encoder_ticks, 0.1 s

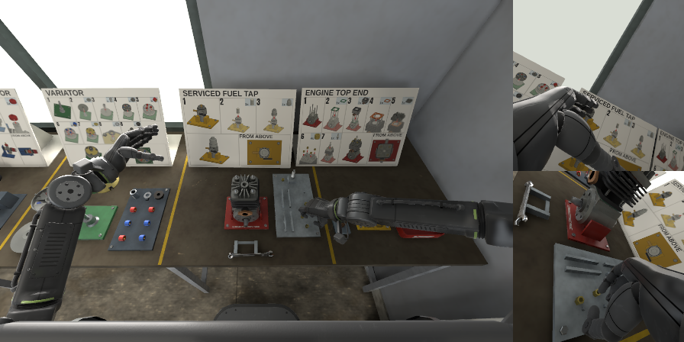R joints 64 59 -110 110 40 -21 27, 408 -178 36, -1 0 -100, 63 78 0, 12, tips 15 22 90, 14 57 92, 5 36 62, -8 34 56, -18 33 50. L joints -7 34 14 116 85 -37 32, 504 255 299, 38 -90 -22, -92 -35 -17, 81, tips 13 10 103, 18 -89 104, 3 -89 105, -11 -90 102, -24 -88 86. Torso joints 814. Base. Head 0 53. Camera 127 0 676, 60 0 -80, 0 -100 0
2775,2721,794,3299,2499,1804,2356,12,15,22,90,14,57,92,5,36,62,-8,34,56,-18,33,50,1972,2431,2203,3372,3011,1625,2407,81,13,10,103,18,-89,104,3,-89,105,-11,-90,102,-24,-88,86,814,0,0,2048,2047,2648

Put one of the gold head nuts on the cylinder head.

2727,2726,843,3317,2419,1761,2410,11,15,22,90,14,57,92,5,37,63,-8,34,56,-18,33,51,1972,2431,2203,3372,3011,1625,2407,81,13,10,103,18,-89,104,3,-89,105,-11,-90,102,-24,-88,86,814,0,0,2048,2047,2648
